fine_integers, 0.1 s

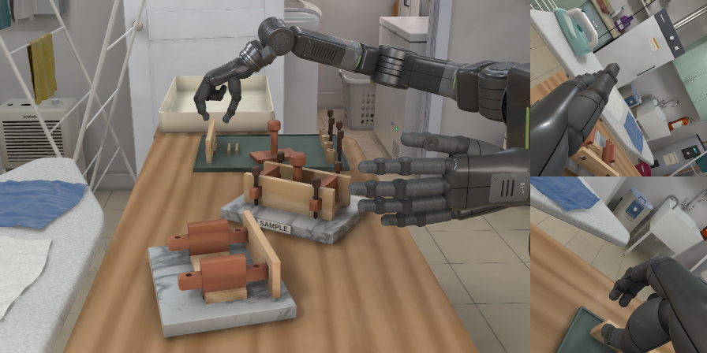R 564 -544 131, 17 -3 -98, 97 -19 17, 29, tips 15 25 124, 23 69 125, 6 69 125, -10 40 66, -22 39 60. L 466 202 283, 35 -93 6, -93 -34 14, 28, tips 55 -104 74, 26 -141 101, 5 -153 102, -17 -145 97, -40 -123 85. Base. Camera 806 837 506, -23 -91 -35, -97 25 0
56408,-54363,13110,23208,19091,1734,2934,1518,2463,12402,2335,6904,12517,609,6890,12488,-978,4016,6585,-2166,3919,5969,46605,20226,28330,14529,-8615,14067,2813,5530,-10387,7439,2617,-14071,10051,460,-15328,10185,-1740,-14516,9702,-4013,-12268,8525,0,0,0

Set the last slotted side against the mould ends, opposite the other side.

56078,-60053,12361,23376,18754,1757,2986,1535,2471,12404,2332,6910,12515,606,6865,12484,-978,4016,6580,-2149,3921,5980,46602,20238,28340,14517,-8616,14078,2818,5532,-10383,7441,2642,-14346,9686,451,-15343,10167,-1731,-14513,9707,-3993,-12234,8581,-3,-1,0
